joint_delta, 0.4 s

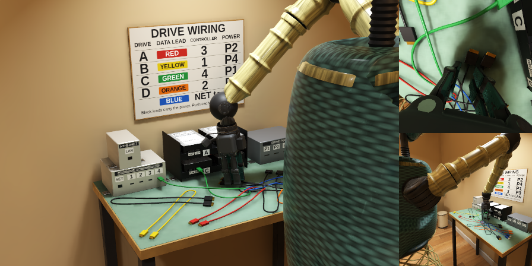R joints 125 19 32 112 -59 -49 22, 647 -111 29, -11 -8 -99, 61 -80 -1, 30. Torso joints 596. Base. Camera -493 692 619, 82 -49 -30, -52 -85 -3

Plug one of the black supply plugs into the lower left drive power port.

R493496496498496508502500 B500500500
